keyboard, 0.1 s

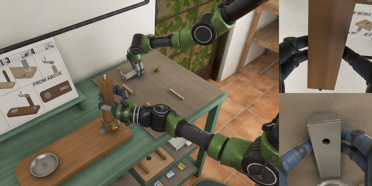R -26 827 1107, 8 100 5, 49 0 -87, 30, tips 0 -23 144, 12 25 146, -12 25 146. L -133 620 690, -63 0 77, -77 0 -63, 38, tips 0 28 144, 12 -28 146, -12 -28 146. Base. Camera 859, -1 67 75, 100 1 0

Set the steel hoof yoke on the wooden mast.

R> x15 L> x15
